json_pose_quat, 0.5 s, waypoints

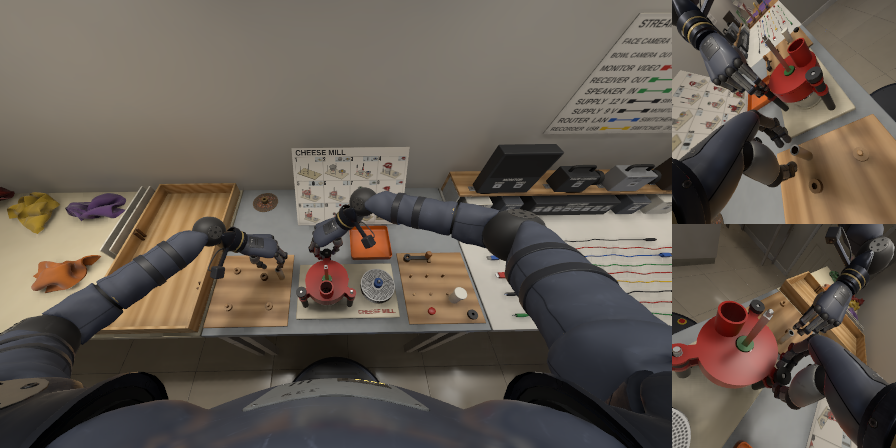R 470 25 986, 0 0 -100, -24 97 0, 22, tips 15 29 124, 23 65 125, 6 67 125, -10 41 58, -21 40 52. L 441 201 963, 0 0 -100, -18 98 0, 29, tips 15 -24 124, 24 -69 125, 7 -69 125, -10 -40 66, -21 -39 60. Base. Head 0 54. Camera 122 -1 1625, 58 0 -81, 0 -100 0
{"right": {"position": [0.470, 0.025, 0.986], "rotation": [0.001, -0.123, 0.992, -0.002], "gripper": 0.022, "thumb": [0.015, 0.029, 0.124], "index": [0.023, 0.065, 0.125], "middle": [0.006, 0.067, 0.125], "ring": [-0.010, 0.041, 0.058], "little": [-0.021, 0.040, 0.052]}, "left": {"position": [0.441, 0.201, 0.963], "rotation": [0.002, -0.092, 0.996, 0.000], "gripper": 0.029, "thumb": [0.015, -0.024, 0.124], "index": [0.024, -0.069, 0.125], "middle": [0.007, -0.069, 0.125], "ring": [-0.010, -0.040, 0.066], "little": [-0.021, -0.039, 0.060]}, "base": [0.000, 0.000, 0.000], "head": [0.000, 0.948]}

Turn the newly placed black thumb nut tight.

{"right": {"position": [0.471, 0.026, 0.986], "rotation": [0.000, 0.254, 0.967, 0.002], "gripper": 0.007, "thumb": [0.015, 0.038, 0.122], "index": [0.022, 0.061, 0.124], "middle": [0.006, 0.061, 0.123], "ring": [-0.011, 0.042, 0.056], "little": [-0.022, 0.042, 0.051]}, "left": {"position": [0.442, 0.201, 0.963], "gripper": 0.030, "ring": [-0.010, -0.040, 0.067], "little": [-0.021, -0.039, 0.059]}}
